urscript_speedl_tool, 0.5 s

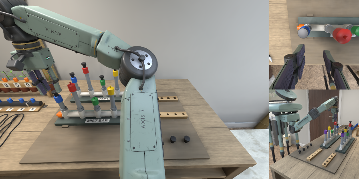R -324 246 354, 0 100 1, 100 0 3, 39. Base. Head 0 35. Camera 485, 0 58 82, 100 0 0

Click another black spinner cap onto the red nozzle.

speedl(in_tool([-0.100, 0.243, 0.105, 0.00, 0.00, 0.00]), a=5)
rq_move(172)
set_base([0.000, 0.000, 0.000])
set_head([0.00, 0.00])
